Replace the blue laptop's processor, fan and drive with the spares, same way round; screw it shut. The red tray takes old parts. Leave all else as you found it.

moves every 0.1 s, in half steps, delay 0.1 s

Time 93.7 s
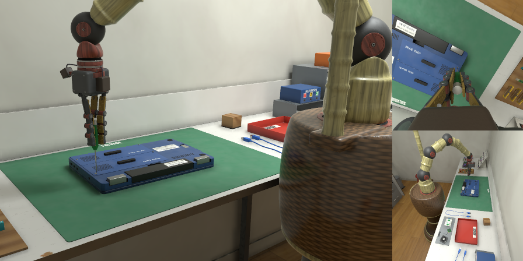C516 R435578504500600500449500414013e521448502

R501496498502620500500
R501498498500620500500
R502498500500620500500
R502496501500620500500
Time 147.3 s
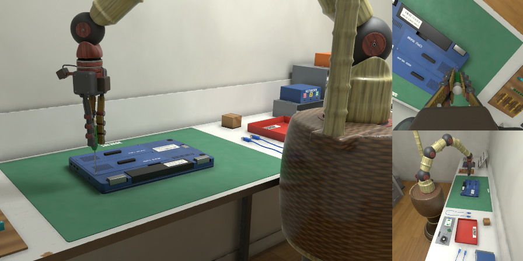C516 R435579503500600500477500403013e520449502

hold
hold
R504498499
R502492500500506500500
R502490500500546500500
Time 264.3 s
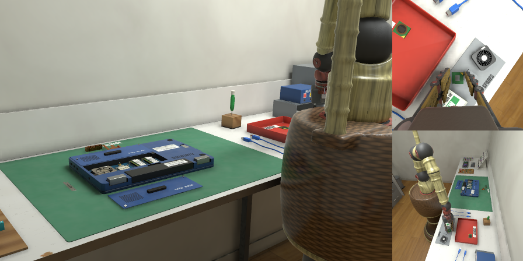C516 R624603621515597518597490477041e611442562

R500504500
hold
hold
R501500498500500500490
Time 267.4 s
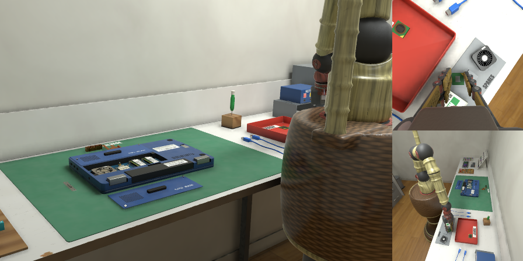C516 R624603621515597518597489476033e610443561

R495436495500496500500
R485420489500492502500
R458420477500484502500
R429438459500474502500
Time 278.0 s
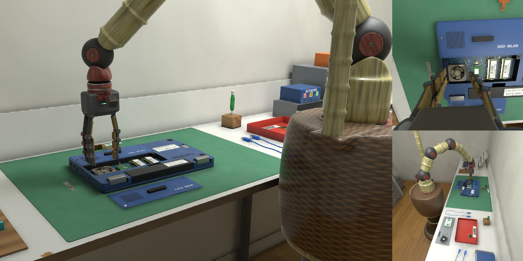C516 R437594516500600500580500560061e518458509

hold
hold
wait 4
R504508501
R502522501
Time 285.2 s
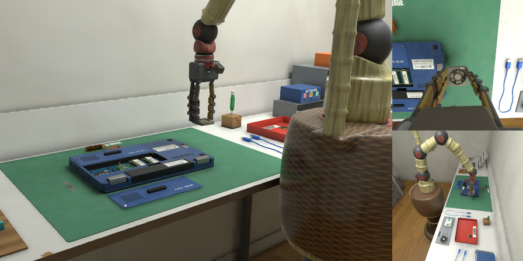C516 R510581586499600499578501562056e562432540

R605498597
R605498597
R603498597501496498500
R603498597
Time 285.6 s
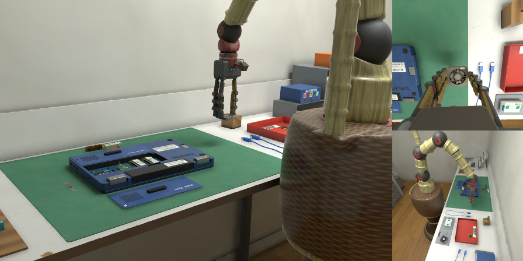C516 R528581603499600499578501563056e571433550

R605498597
R605498599
R602502595502498500500
R598506594
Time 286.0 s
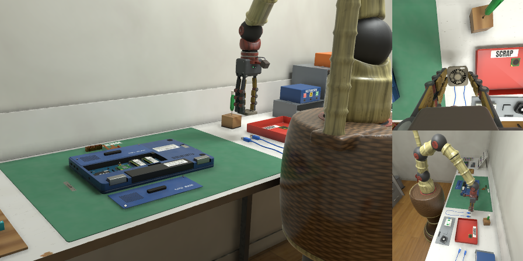C516 R552581626500600499577501564056e580436560

R595516589
R589526582
R571538568
R553544551
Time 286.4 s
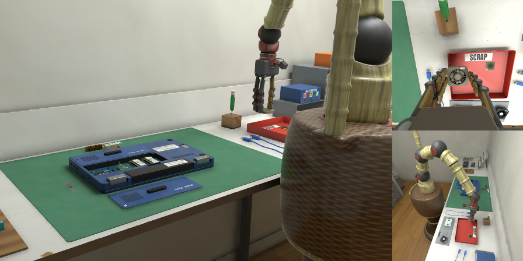C516 R572584645499600499576502565056e589442572

R531540526
R512530509
R502514501
hold
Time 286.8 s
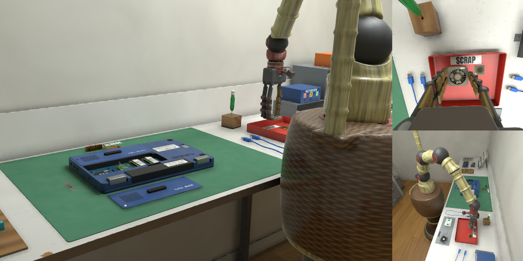C516 R580593652500600499576501565056e592449579

hold
hold
hold
hold
hold
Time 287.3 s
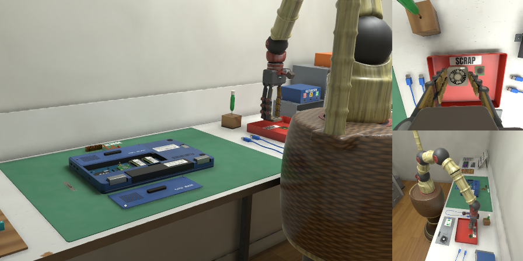C516 R580594652500600500576500565056e592450579

R499496496
hold
R497496495
R496496493
R497496495
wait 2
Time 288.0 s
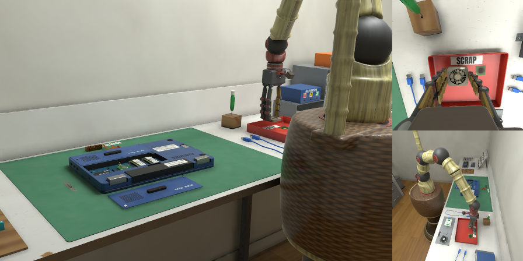C516 R579594652500600500576500565056e592450579

R497512495500502500500
R494528493502504500500
R494542491
R497542495500498500500
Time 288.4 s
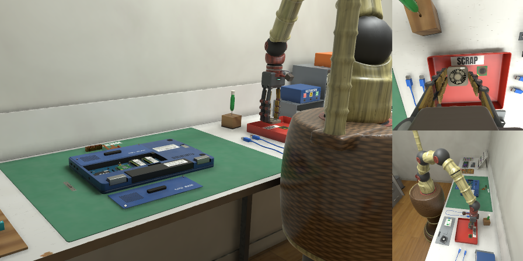C516 R578597651500600500577500564056e591452580

R499534494
R499520496
hold
R499498496
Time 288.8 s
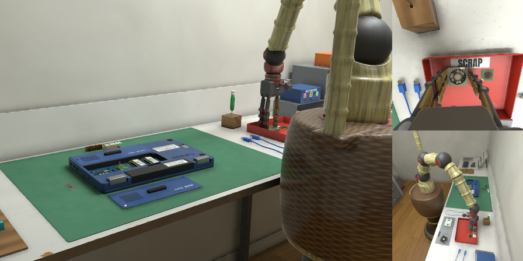C516 R578605651500600499577500564056e590456583

hold
hold
hold
hold
R502496500
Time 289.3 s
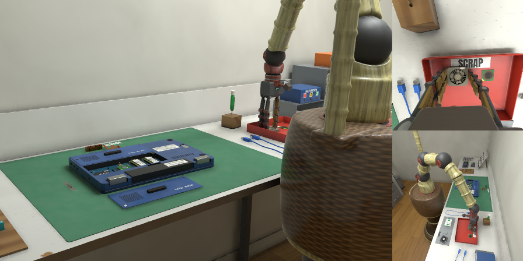C516 R578605651500600499577500564056e590456583

hold
hold
hold
R500496498502500500511
hold
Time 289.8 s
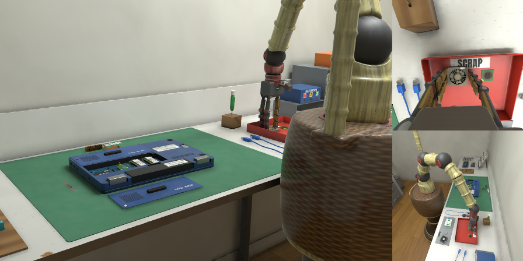C516 R578605651500600500577500564056e590457583

hold
hold
hold
hold
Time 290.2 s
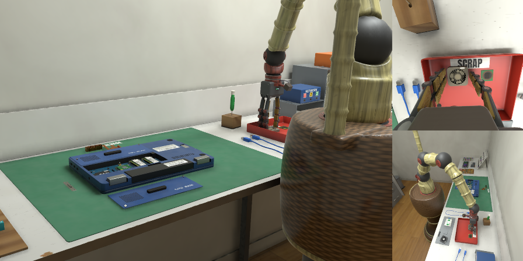C516 R578605651500600500577500564068e590456583

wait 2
R499482496
R499464496
R501442498
R509432494
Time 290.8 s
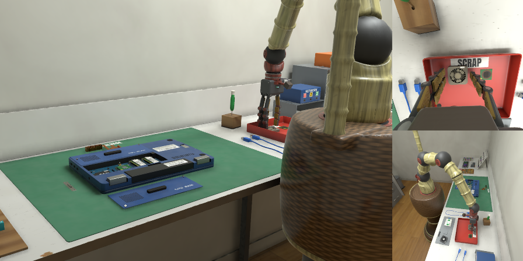C516 R578602651500600500577500564068e591454582

R538436487500504500500
R569450478498510500500
R597468467498514500500
R610478462500516500500
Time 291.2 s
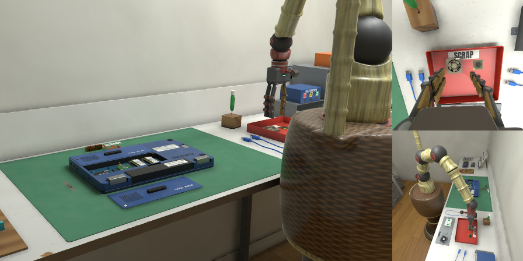C516 R585590649500600500579500562067e595446576

R620488458500518500500
R623492457500518498500
R625498457500518498500
R624500459500518498500
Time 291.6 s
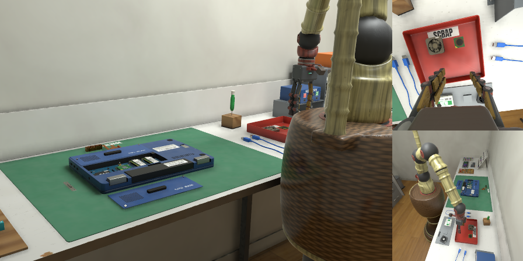C516 R610588641499600500586500552067e608441570

R620504460500518498500
R614508461500518498500
R597516467500514498500
R574522475500510498500
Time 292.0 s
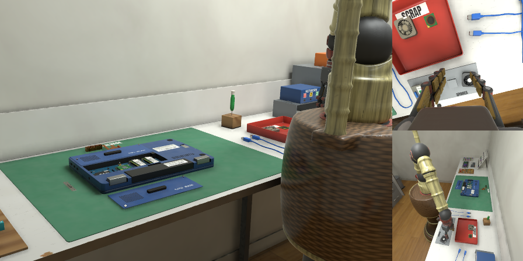C516 R635589633499600500592501540067e621440567

R545524483
R521520491
R505510497
R501500498
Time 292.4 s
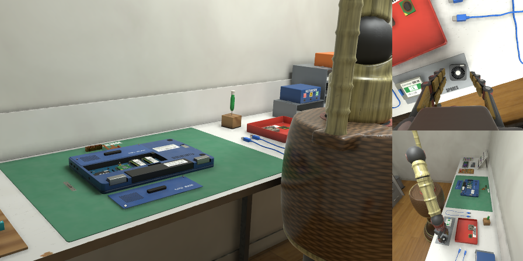C516 R646594630499600500593501536068e627443568

hold
hold
hold
Re496512501
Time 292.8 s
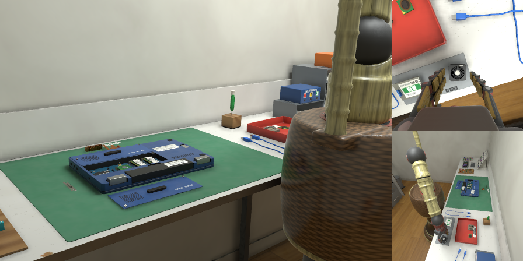C516 R647594630500600500593500536068e627443568

hold
hold
R499498496
hold
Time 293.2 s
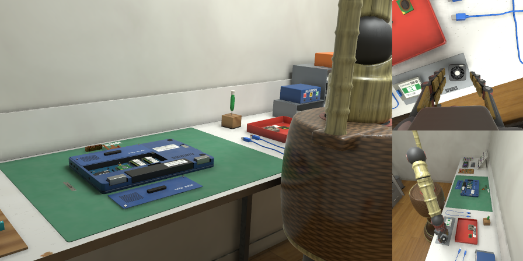C516 R647594630500600500593500536068e627443568

R499508496500502500500
R499518496500504500500
R499530496
R500532498500500500500
